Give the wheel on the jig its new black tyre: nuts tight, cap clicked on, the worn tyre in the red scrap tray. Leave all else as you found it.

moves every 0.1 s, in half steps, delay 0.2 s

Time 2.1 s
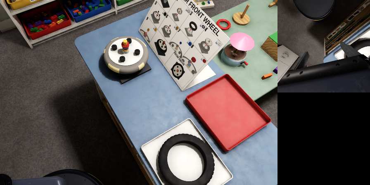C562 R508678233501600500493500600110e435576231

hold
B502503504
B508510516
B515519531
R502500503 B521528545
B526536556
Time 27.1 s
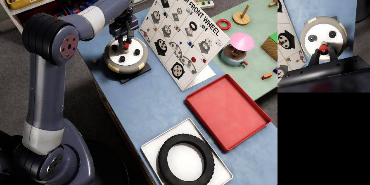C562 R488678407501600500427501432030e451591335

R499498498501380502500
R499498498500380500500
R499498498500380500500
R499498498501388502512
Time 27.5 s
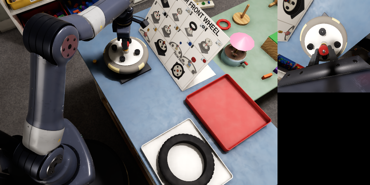C562 R488678407500600500507500400030e451591335

R501498497501428502500
hold
hold
R499498498500508500500
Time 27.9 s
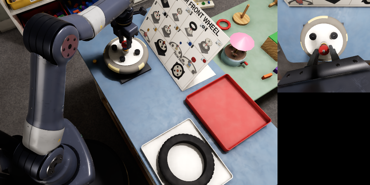C562 R488678407500600500573500432041e451591335

R499498498500550500500
R501498497499594498500
R499498496499614498500
R499498498500618500500
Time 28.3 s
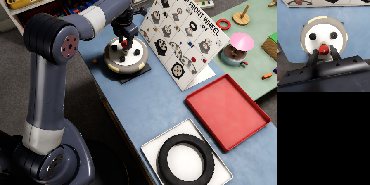C562 R488678407500600500563500422042e451591335

R499498498500620500500
R501498497500618500500
R501498497500620500500
R501498497500618500500
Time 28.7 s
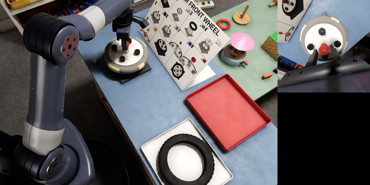C562 R488678407500600500482500402042e451591335

R501500497498620501500
R499498496498620501500
R501498497499618498500
R499498498499620498500
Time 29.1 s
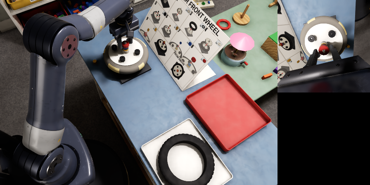C562 R488678407500600501412500453042e451591335

R499498498500620500500
R499498498500622500500
R501498497500618500500
R501498497500618500500
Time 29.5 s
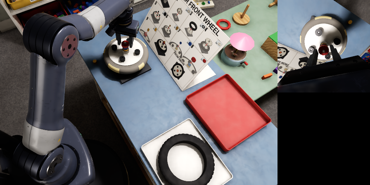C562 R488678407500600500408500539042e451591335

R499498496500618500500
R498498497500620500500
R499498498500622500500
R501498497500612500460
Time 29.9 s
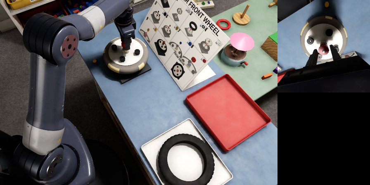C562 R488678407500600500471500596042e451591335

R501498497500568500460
R501498497500524500460
hold
hold
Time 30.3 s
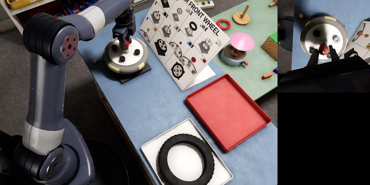C562 R488678407500600500542500591036e451591335

hold
R499498498500450500500
R499498498501402502500
R499498498501382502500
R499498498501382502500
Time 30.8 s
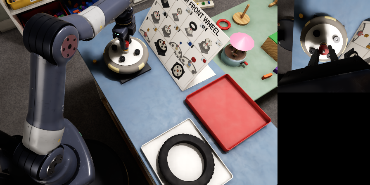C562 R488678407500600500533500594032e451591335

R499498498503382501500
R499498498503382501500
R499498498501380502500
R499498498501380502500
